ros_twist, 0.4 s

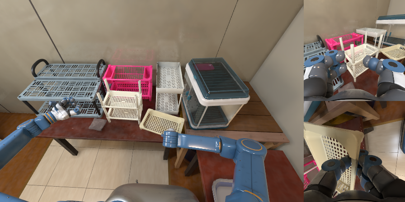R 458 -88 154, 50 -9 -86, -83 25 -50, 0, tips 0 -12 115, 16 7 119, -15 8 119. L 528 451 355, 80 -59 -9, -60 -80 0, 32, tips 0 28 108, 15 -27 109, -15 -27 109. Camera 60 4 916, 67 3 -74, 5 -100 0

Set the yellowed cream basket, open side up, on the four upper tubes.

right_twist: {linear: {x: -0.006, y: -0.001, z: 0.229}, angular: {x: 0.00, y: 0.00, z: 0.07}}
right_gripper: {position: 0.000}
right_thumb: {thumb_x: 0.000, thumb_y: 0.000, thumb_z: 0.000}
right_index: {index_x: 0.000, index_y: 0.000, index_z: 0.000}
right_middle: {middle_x: 0.000, middle_y: 0.000, middle_z: 0.000}
left_twist: {linear: {x: 0.000, y: 0.000, z: 0.000}, angular: {x: 0.00, y: 0.00, z: 0.00}}
left_gripper: {position: 0.033}
left_thumb: {thumb_x: 0.000, thumb_y: 0.000, thumb_z: 0.000}
left_index: {index_x: 0.000, index_y: 0.000, index_z: 0.000}
left_middle: {middle_x: 0.000, middle_y: 0.000, middle_z: 0.000}
